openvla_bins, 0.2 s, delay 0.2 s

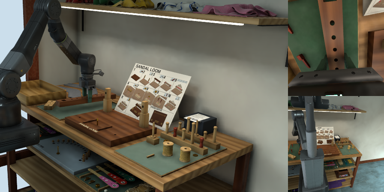R -324 18 2025, -5 96 26, 61 24 -76, 48. Base. Camera 626, 5 -96 -26

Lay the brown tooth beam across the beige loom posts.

144 104 107 127 143 132 87 128 128 128
